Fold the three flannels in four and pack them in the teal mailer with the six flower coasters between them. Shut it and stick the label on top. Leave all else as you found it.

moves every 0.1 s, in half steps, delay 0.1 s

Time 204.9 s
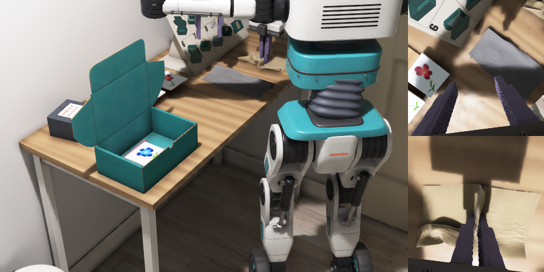C534 R558771777500600501584501445007e627689751 L503725737499600500598501520064e462667675

hold
hold
R502510499
hold
hold
R502508499
hold
hold
R502510499
hold
hold
R502508499
hold
hold
R502510499
hold
hold
hold
R502508499
hold
hold
R502510499
hold
hold
R502508499
hold
R502510499
hold
hold
R502508499
hold
hold
R502510499
hold
hold
hold
R502508499
hold
hold
R502510499
hold
hold
R502508499
hold
R502510499
hold
hold
R502508499
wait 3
R502508499498500500504
R502506499498500500495
hold
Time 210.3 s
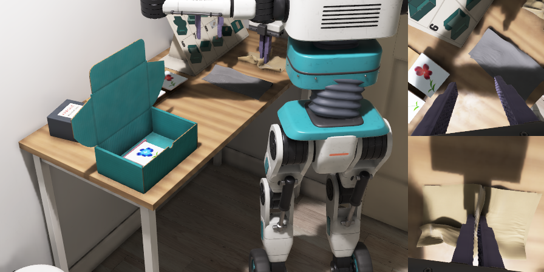C534 R558771777500600500584501445007e627689751 L503725737499600500598501520064e462667675

hold
hold
hold
hold
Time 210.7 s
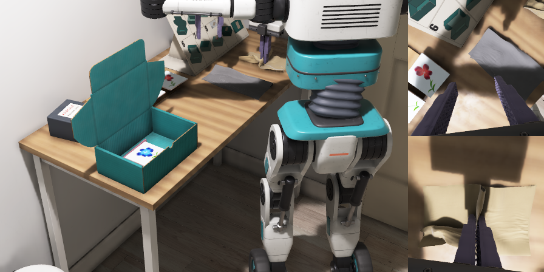C534 R558771777500600500584500445003e627689751 L503725737499600500598501520064e462667675

hold
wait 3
R502496500500500498500
R502484499
R500472500
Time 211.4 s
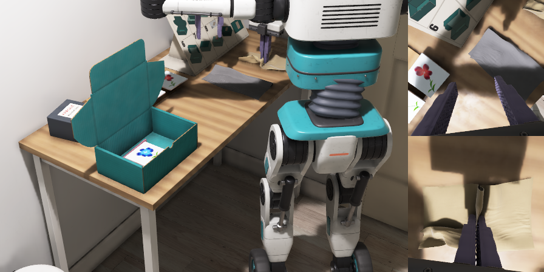C534 R559770777500600500584500445003e627688751 L503725737499600500598501520064e462667675

R500466500
R500460500
R500456500
R500454498
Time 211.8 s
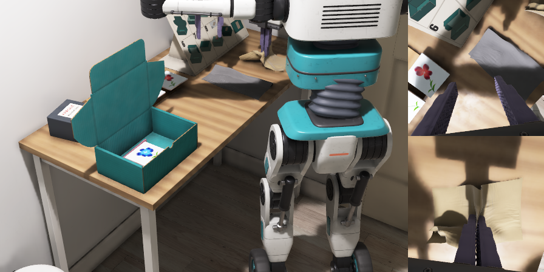C534 R558763777500600500584500445003e629685752 L503725737499600500598501520064e462667675

R502452499
R502448499
R503448497
R503446497
